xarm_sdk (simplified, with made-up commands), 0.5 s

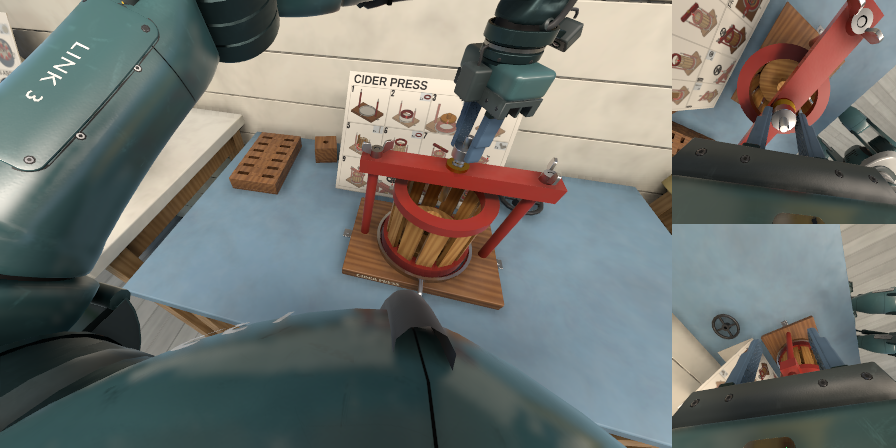R 441 -357 1036, 0 1 -100, -98 19 0, 64. L 477 -95 1002, 0 -1 -100, -91 -41 0, 33. Base. Head 14 51. Camera 103 18 1221, 61 16 -77, 25 -97 0
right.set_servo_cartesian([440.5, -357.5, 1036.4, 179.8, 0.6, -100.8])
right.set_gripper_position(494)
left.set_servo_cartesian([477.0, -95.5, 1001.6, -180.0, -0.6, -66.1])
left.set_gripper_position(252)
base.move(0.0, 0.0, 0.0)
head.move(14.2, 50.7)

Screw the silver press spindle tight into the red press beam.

right.set_servo_cartesian([440.6, -357.2, 1036.5, 179.8, 0.5, -100.8])
left.set_servo_cartesian([477.3, -94.5, 1001.2, -179.7, 0.5, -132.8])
left.set_gripper_position(2)
base.move(-0.1, 0.2, 0.0)
